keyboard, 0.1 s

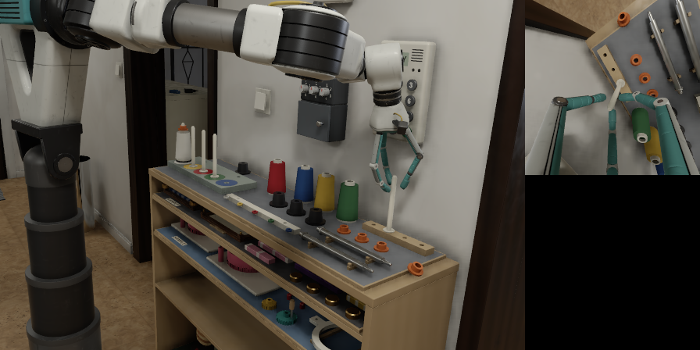R 320 332 1093, 21 97 15, -90 13 41, 29, tips 0 -21 199, 17 10 199, -18 10 200. Base. Camera 477, 1 28 96, 100 -3 0

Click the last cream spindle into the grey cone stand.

> x11 thumb 0 6 0 index -5 -3 0 middle 4 -3 0
